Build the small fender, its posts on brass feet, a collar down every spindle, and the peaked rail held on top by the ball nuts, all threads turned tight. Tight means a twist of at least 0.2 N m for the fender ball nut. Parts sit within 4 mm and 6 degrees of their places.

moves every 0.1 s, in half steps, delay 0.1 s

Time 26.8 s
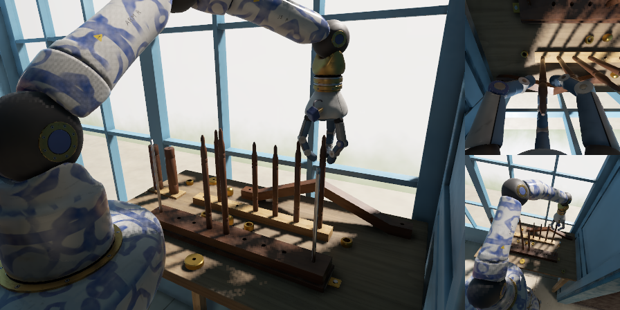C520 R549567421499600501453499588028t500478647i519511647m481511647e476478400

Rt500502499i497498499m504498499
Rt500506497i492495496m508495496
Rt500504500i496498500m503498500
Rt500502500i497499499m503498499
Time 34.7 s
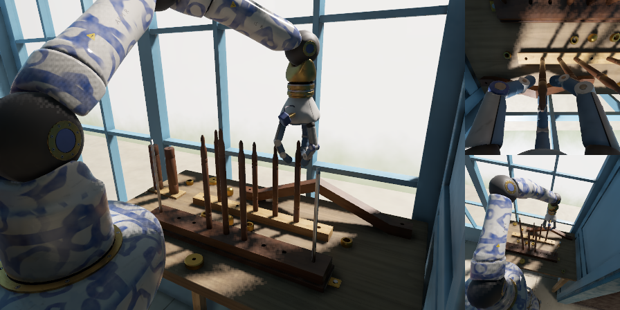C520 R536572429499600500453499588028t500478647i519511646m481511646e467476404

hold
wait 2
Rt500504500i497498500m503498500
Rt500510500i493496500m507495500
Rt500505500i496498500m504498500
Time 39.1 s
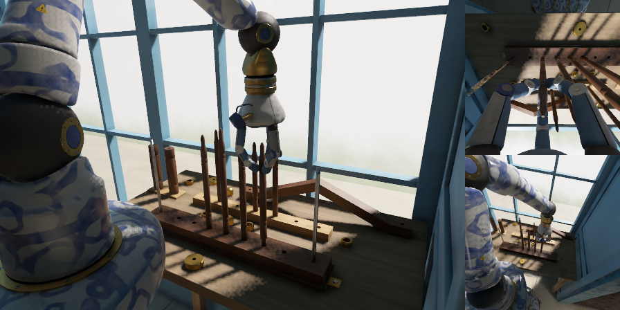C520 R512564400501600501453500588010t500488645i511507646m488507646e448453381

R500510500
R502512499
R502512499
R500510500
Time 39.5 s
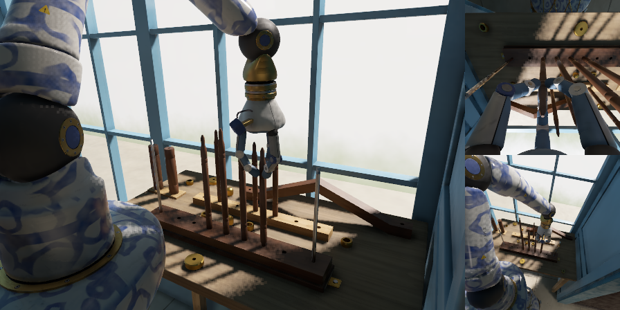C520 R512566400501600501453500588010t500488645i511507646m488507646e450454383

R498510501
R500508500
hold
R500502500
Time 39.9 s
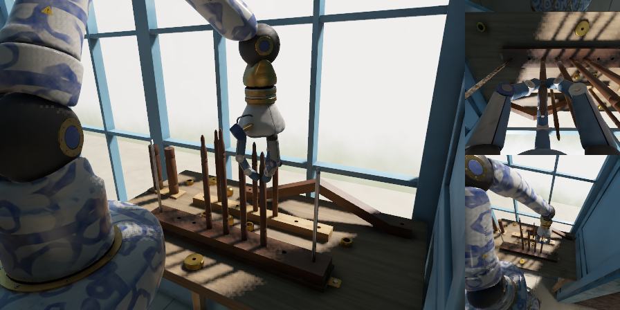C520 R512568400501600501453500588010t500488645i511507646m488507646e450454384

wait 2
Rt500504498i493496496m507497496
Rt500501499i498499499m502499499
Rt500499500i501500500m499500500
Rt500499500i501501500m499501500
Rt500498500i501501500m498501500
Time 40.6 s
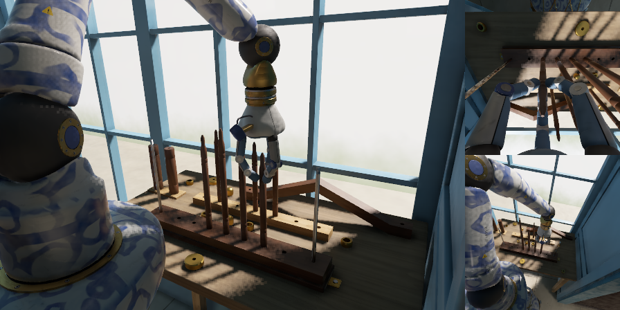C520 R512568400501600501453500588014t500486646i513507646m486508646e450454384

Rt500498500i502501500m498501500
Rt500494500i505503500m495503500
Rt500494500
Rt500495501i504503501
Rt500497501m498501501
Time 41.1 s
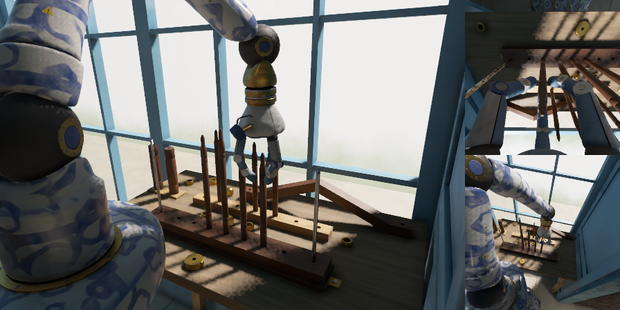C520 R512568400501600501453500588025t500479646i518510646m482511646e450454384

R500492500
R499472498
R499448498i501500500
R500430500e474480464
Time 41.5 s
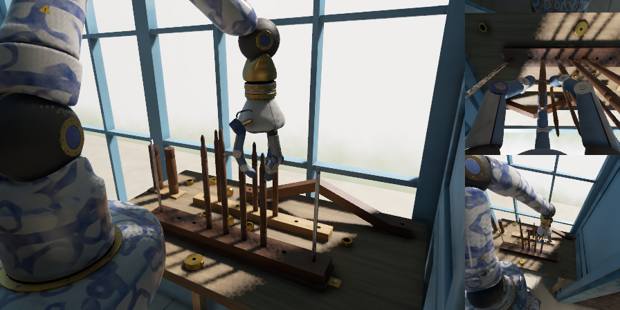C520 R512562400501600501453500588028t500478647i519511647m481511647e448452380

R499422506e473480462
R494428520e478484469
R487440539e482492483
R480454568e482502509
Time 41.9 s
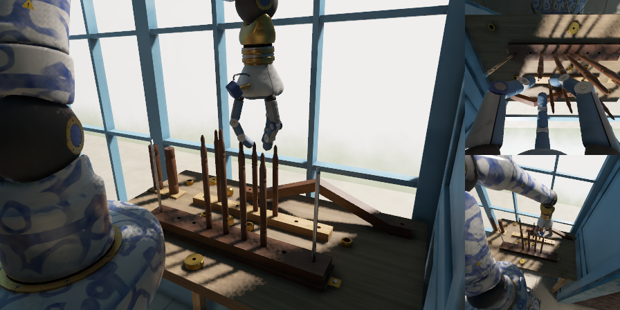C520 R511547404501600501453500588028t500478647i519511647m481511647e443449373

R471468592
R467484607
R461498613
R455510615
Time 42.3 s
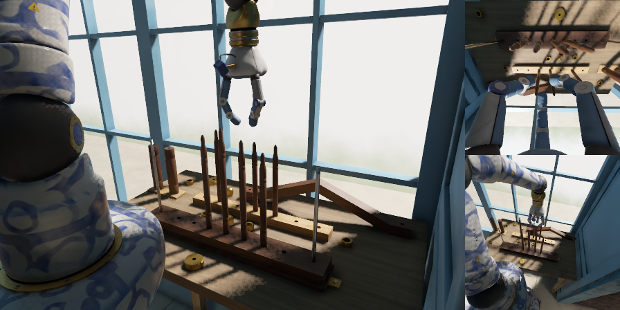C520 R503543426501600500453500588029t500478647i519511647m481511647e440452382

R452522610501500502500e482536564
R450536604e482542564
R449546597502498503500e484544560
R452550588
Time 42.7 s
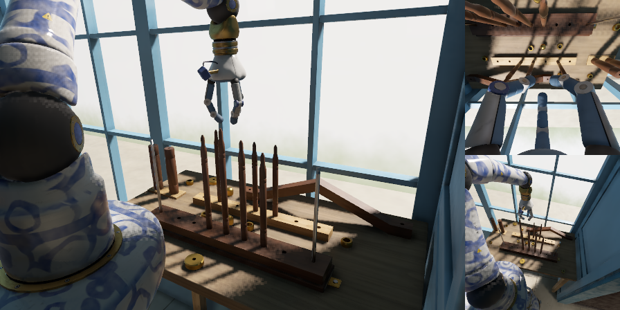C520 R492550448499600499453500588029t500478647i519511647m481511647e436461396

R460548574
R473540553
R483534532
R493538514
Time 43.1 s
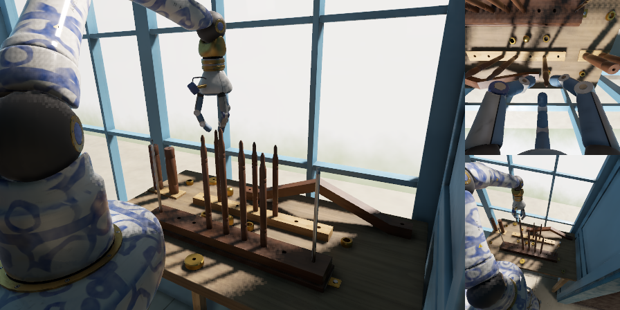C520 R486559460499600500453500588029t500478647i519511647m481511647e434468404

R499544503
R500548500
R500544500
R502534499
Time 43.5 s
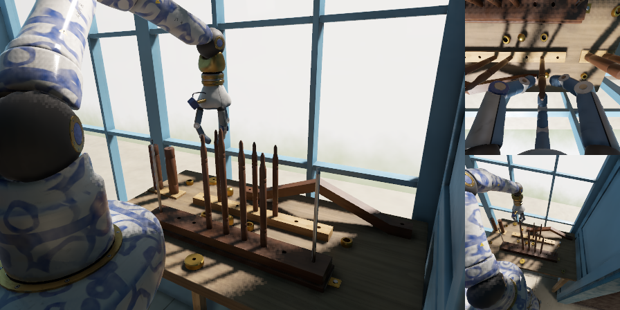C520 R485569461499600500453499588029t500478647i519511647m481511647e435472407

R502522499e497512509
R500510500
hold
hold
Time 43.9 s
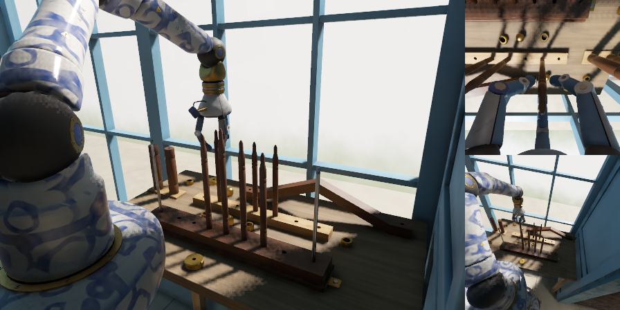C520 R485572461499600500453499588029t500478647i519511647m481511647e435473409

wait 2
Rt500504500i496498500m504498500
Rt500510500i491495500m509495500
Rt500502499i497498499m503498499
Rt500501500i499499500m502499500
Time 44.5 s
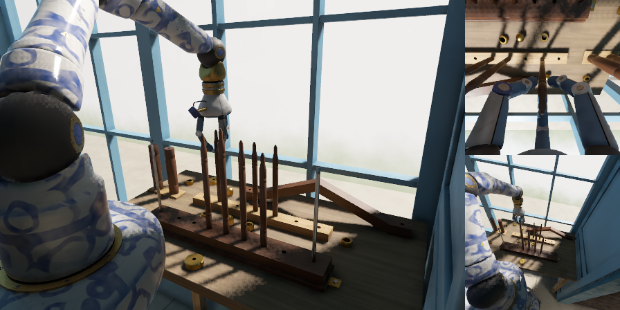C520 R485572461499600500453499588016t500484647i514508647m486508647e435473408

Rt500505500i496498500m504497500
Rt500504500i496498500m504498500
Rt500505500i495497500m504497500
Rt500502498i496498497m505497497
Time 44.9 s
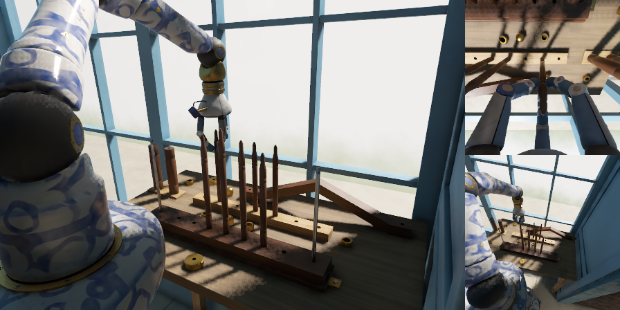C520 R485572461499600500453499588012t500486647i512507647m488507648e435473408

Rt500506496i491495494m509495494
Rt500509495i488493492m513493492
R500496500
R500486500
R500476500
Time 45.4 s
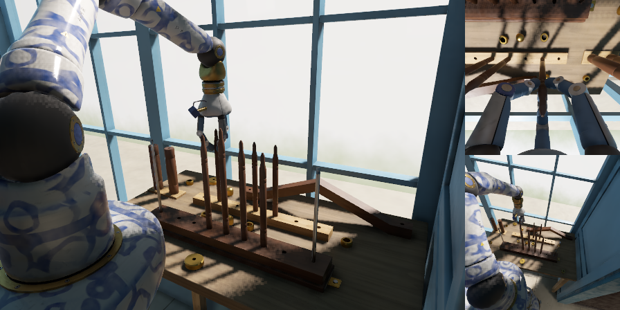C520 R485571461499600500453499588010t500487646i512506646m489506646e435473408

R500470500
R498470497
R489478483
R479484468
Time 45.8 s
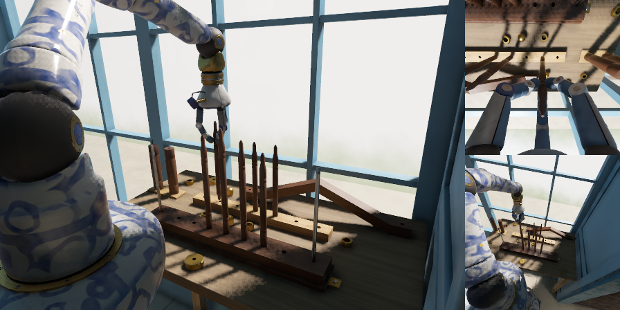C520 R484565459499600500453499588010t500487646i512506646m489506646e434469405

R468482454
R456478443e467458450
R448474434
R446474430
